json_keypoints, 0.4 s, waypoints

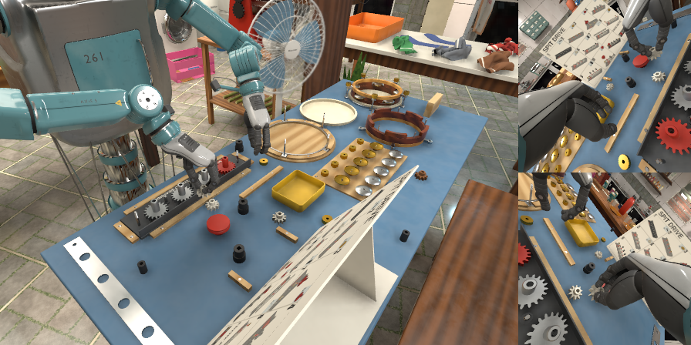R 486 -34 90, 1 0 -100, 93 37 1, 6, tips 16 37 124, 25 58 125, 6 58 125. L 486 161 104, 0 0 -100, -91 41 0, 21, tips 15 -29 124, 24 -65 125, 7 -65 125. Base. Camera 948 -388 560, -51 62 -60, 77 64 1
{"right": {"points": [485.0, -34.0, 209.8, 473.6, -38.4, 89.8, 497.7, -28.7, 89.9], "thumb": [15.8, 36.9, 123.9], "index": [24.5, 57.6, 124.7], "middle": [5.6, 58.0, 124.7]}, "left": {"points": [486.1, 161.0, 224.2, 467.6, 169.0, 104.1, 505.1, 152.2, 104.3], "thumb": [15.0, -28.9, 124.0], "index": [23.9, -64.7, 125.1], "middle": [6.8, -65.2, 125.0]}, "base": [0.0, 0.0, 0.000]}

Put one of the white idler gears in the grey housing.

{"right": {"points": [402.2, -73.0, 211.5, 392.6, -76.8, 91.6, 410.9, -68.8, 91.5], "thumb": [15.9, 50.8, 118.9], "index": [22.8, 50.9, 122.4], "middle": [5.5, 51.4, 121.9]}, "left": {"points": [485.8, 160.6, 223.2, 467.3, 168.8, 103.1, 504.9, 152.1, 103.3], "thumb": [15.1, -28.8, 124.0], "index": [23.9, -64.8, 125.1], "middle": [6.8, -65.3, 124.9]}}
